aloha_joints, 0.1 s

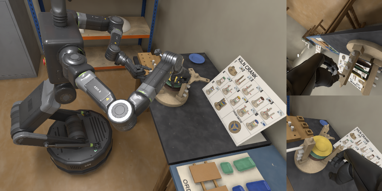R joints 89 74 -66 105 83 -72 16, 499 -363 1002, 0 0 -100, 97 26 0, 20, tips 15 29 124, 24 64 126, 6 64 126, -10 41 66, -22 39 59. L joints 84 -1 -93 114 7 -68 -34, 418 -219 986, 96 -27 2, 22 84 50, 8, tips 16 -36 124, 24 -60 125, 7 -58 125, -10 -42 56, -22 -42 51. Torso joints 232. Base. Camera -14 -930 1669, 35 59 -73, 91 -40 11
[1.470, -0.014, -1.625, 1.986, 0.121, -1.182, -0.601, 0.09, 0.016, -0.036, 0.124, 0.024, -0.060, 0.125, 0.007, -0.058, 0.125, -0.010, -0.042, 0.056, -0.022, -0.042, 0.051, 1.556, 1.297, -1.144, 1.840, 1.447, -1.262, 0.283, 0.21, 0.015, 0.029, 0.124, 0.024, 0.064, 0.126, 0.006, 0.064, 0.126, -0.010, 0.041, 0.066, -0.022, 0.039, 0.059, 0.232, 0.000, 0.000, 0.000]

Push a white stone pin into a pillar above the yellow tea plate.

[1.473, -0.012, -1.637, 1.970, 0.108, -1.167, -0.591, 0.00, 0.016, -0.043, 0.122, 0.023, -0.056, 0.124, 0.006, -0.055, 0.123, -0.010, -0.042, 0.056, -0.022, -0.042, 0.051, 1.552, 1.296, -1.147, 1.839, 1.445, -1.258, 0.283, 0.21, 0.015, 0.029, 0.124, 0.024, 0.064, 0.126, 0.006, 0.064, 0.126, -0.010, 0.041, 0.066, -0.021, 0.039, 0.059, 0.233, 0.000, 0.000, 0.000]
